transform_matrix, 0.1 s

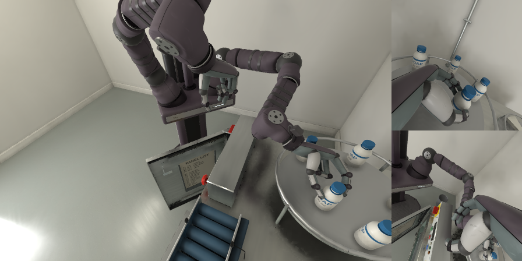R 571 -62 1270, 0 0 -100, -42 91 0, 44, tips 15 12 140, 24 71 141, 6 71 141, -9 32 70, -22 31 63. L 850 161 1089, 85 -17 -50, -20 -98 0, 36, tips 15 -10 140, 24 -61 141, 6 -61 140, -9 -35 59, -22 -34 53. Camera 968 -219 1574, -70 16 -69, 31 95 -10
right matrix: -0.907 -0.422 -0.002 0.571 -0.422 0.907 0.001 -0.062 0.001 0.001 -1.000 1.270; gripper: 0.044; thumb: 0.015 0.012 0.140; index: 0.024 0.071 0.141; middle: 0.006 0.071 0.141; ring: -0.009 0.032 0.070; little: -0.022 0.031 0.063
left matrix: 0.493 -0.199 0.847 0.850 -0.097 -0.980 -0.174 0.161 0.864 0.004 -0.503 1.089; gripper: 0.036; thumb: 0.015 -0.010 0.140; index: 0.024 -0.061 0.141; middle: 0.006 -0.061 0.140; ring: -0.009 -0.035 0.059; little: -0.022 -0.034 0.053

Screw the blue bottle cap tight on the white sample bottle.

right matrix: -0.906 -0.422 -0.003 0.571 -0.422 0.906 0.001 -0.062 0.002 0.002 -1.000 1.270; middle: 0.006 0.072 0.141
left matrix: 0.493 -0.200 0.847 0.849 -0.097 -0.980 -0.175 0.160 0.865 0.004 -0.503 1.103; gripper: 0.021; thumb: 0.017 -0.042 0.133; index: 0.021 -0.044 0.133; middle: 0.005 -0.045 0.133; ring: -0.009 -0.036 0.058; little: -0.022 -0.035 0.052
